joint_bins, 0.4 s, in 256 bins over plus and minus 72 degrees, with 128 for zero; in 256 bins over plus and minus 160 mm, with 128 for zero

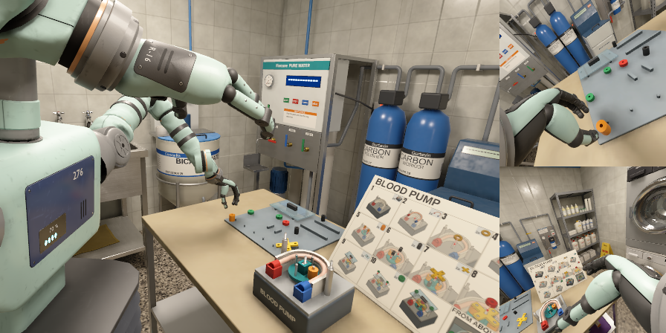R joints 74 91 -12 133 -108 83 -91, 373 -155 476, 22 80 -56, 96 -29 -4, 81, tips 13 -10 103, 18 89 104, 3 90 105. L joints 23 118 -61 121 42 -37 131, 350 541 71, 13 -11 -99, -65 -76 0, 32, tips 13 -17 104, 20 -62 105, 5 -62 105. Torso joints 266. Base. Camera 402 -474 516, 1 96 -28, 100 0 5

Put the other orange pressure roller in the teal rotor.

128 128 128 128 128 128 128 255 128 128 128 128 128 128 128 128 128 127 118 127 124 122 122 133 101 128 128 128 128 128 128 128 128 128 128 128 128 128
